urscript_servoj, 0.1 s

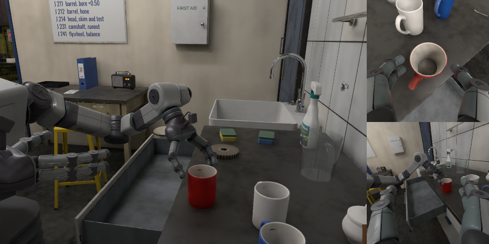R joints 29 39 -2 135 -82 55 -111, 447 -69 1107, 32 95 -7, 94 -32 -12, 126, tips 0 -75 146, 12 74 147, -12 74 147. L joints 54 49 -21 108 -110 80 -96, 639 201 959, 52 -44 -74, -65 -76 0, 91, tips 0 54 146, 12 -54 147, -12 -54 146. Torso joints 151. Camera 728 -474 1293, -18 94 -29, 98 19 1
servoj([0.5044, 0.6802, -0.0421, 2.3506, -1.4298, 0.9663, -1.9406]) # right
rq_move(0) # right
set_thumb([0.000, -0.075, 0.146]) # right
set_index([0.012, 0.074, 0.147]) # right
set_middle([-0.012, 0.074, 0.147]) # right
servoj([0.9494, 0.8505, -0.3609, 1.8911, -1.9193, 1.3947, -1.6831]) # left
rq_move(71) # left
set_thumb([0.000, 0.054, 0.146]) # left
set_index([0.012, -0.054, 0.147]) # left
set_middle([-0.012, -0.054, 0.146]) # left
set_torso([0.151])

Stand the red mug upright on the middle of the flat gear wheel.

servoj([0.9273, 0.8293, -0.3881, 1.8709, -1.9549, 1.3453, -1.6988]) # left
rq_move(85) # left
set_thumb([0.000, 0.053, 0.146]) # left
set_index([0.012, -0.052, 0.147]) # left
set_middle([-0.012, -0.053, 0.146]) # left
